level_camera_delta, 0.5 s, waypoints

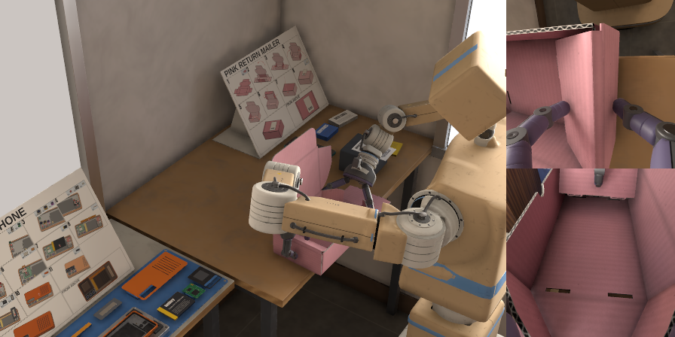R 247 1297 1666, -46 58 -67, -82 0 57, 126, tips 0 -86 139, 0 86 139. L 122 1283 1503, 23 92 30, -55 38 -74, 45, tips 0 31 146, 0 -30 146. Base. Camera 2135, 0 57 82, 100 0 0

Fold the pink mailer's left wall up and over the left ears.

R500500500500500500499t500500500i500499501 L498518495480501515455t500462486i500544484 B500500500
